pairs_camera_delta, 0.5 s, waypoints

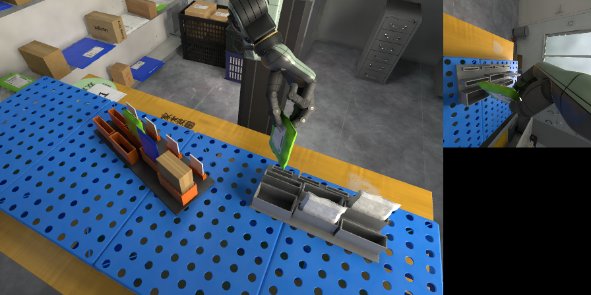R 152 -64 604, -9 99 11, 98 7 20, 18, tips 19 37 148, 31 74 150, 8 74 150, -13 52 67. Camera 774, 1 -65 -76

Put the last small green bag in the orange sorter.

position x=-147 y=-30 z=-13 rotation rx=-0.3 ry=+29.2 rz=+27.5 grip=-15 thumb thumb_x=+2 thumb_y=+22 thumb_z=-7 index index_x=-2 index_y=-13 index_z=-4 middle middle_x=-1 middle_y=-12 middle_z=-5 ring ring_x=+0 ring_y=+0 ring_z=+0
